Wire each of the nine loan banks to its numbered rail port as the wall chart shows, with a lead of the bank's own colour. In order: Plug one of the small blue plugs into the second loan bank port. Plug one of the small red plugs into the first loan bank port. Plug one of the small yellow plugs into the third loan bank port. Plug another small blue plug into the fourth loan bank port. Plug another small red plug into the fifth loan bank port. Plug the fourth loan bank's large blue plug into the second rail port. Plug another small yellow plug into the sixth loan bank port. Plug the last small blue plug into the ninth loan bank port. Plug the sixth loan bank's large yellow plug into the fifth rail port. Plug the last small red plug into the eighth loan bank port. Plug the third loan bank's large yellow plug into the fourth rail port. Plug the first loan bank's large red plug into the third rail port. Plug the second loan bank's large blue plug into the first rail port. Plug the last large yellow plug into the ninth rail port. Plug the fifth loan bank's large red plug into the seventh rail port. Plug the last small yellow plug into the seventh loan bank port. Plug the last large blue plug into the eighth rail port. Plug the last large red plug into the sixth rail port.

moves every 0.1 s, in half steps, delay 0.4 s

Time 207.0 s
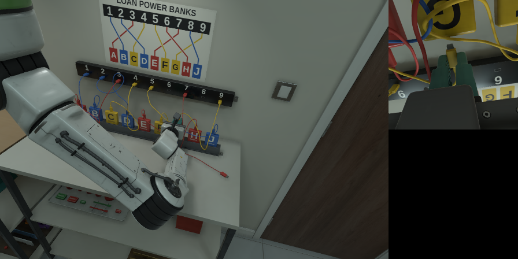C536 R500638455520512597402500520012e492603320

R498518499
R498522499
R498524499
R500524500
hold
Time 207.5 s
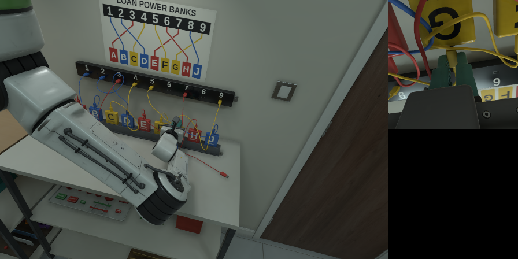C536 R499640455519509598402500520012e493602322

hold
hold
R500508500
R500500500496500501512
hold
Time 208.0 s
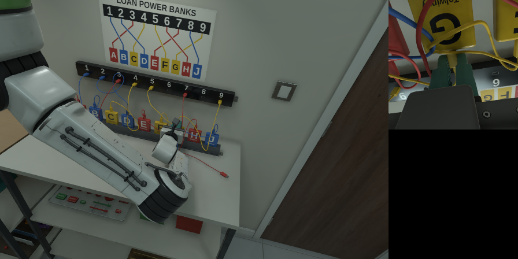C536 R499641455519508598402501519012e494601323

R500498500
hold
hold
hold
hold
